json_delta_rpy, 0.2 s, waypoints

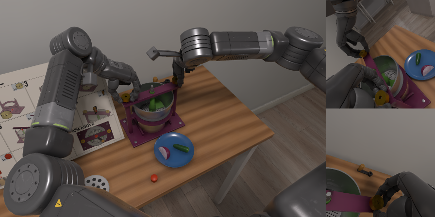R 527 -23 185, -1 -1 -100, 91 -41 0, 14, tips 13 35 123, 22 69 125, 6 58 123, -10 43 56, -22 42 51. L 533 162 187, 0 -1 -100, 12 99 -1, 20, tips 17 -28 124, 23 -63 124, 6 -63 125, -10 -42 56, -22 -42 51. Base. Camera 73 301 666, 57 -34 -75, -48 -87 2

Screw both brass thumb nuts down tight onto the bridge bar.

{"right": {"position": {"x": 4.8, "y": 3.4, "z": 1.2}, "rotation": {"roll": 0.6, "pitch": -0.3, "yaw": 0.5}, "grip": 0.14, "thumb": {"thumb_x": 0.0, "thumb_y": -1.0, "thumb_z": 0.0}, "index": {"index_x": 0.0, "index_y": 1.0, "index_z": 0.0}, "middle": {"middle_x": 0.2, "middle_y": -1.2, "middle_z": -0.8}, "ring": {"ring_x": -0.1, "ring_y": 0.3, "ring_z": -0.3}, "little": {"little_x": 0.4, "little_y": 0.0, "little_z": 0.0}}, "left": {"position": {"x": 2.6, "y": 0.4, "z": 1.1}, "rotation": {"roll": 0.4, "pitch": 0.2, "yaw": 1.0}, "grip": 0.19, "thumb": {"thumb_x": 1.0, "thumb_y": 0.0, "thumb_z": 0.0}, "index": {"index_x": 0.0, "index_y": -1.0, "index_z": 0.0}, "middle": {"middle_x": 0.0, "middle_y": -1.0, "middle_z": 0.0}, "ring": {"ring_x": 0.0, "ring_y": 1.0, "ring_z": 0.0}, "little": {"little_x": 0.7, "little_y": 0.9, "little_z": 0.6}}}
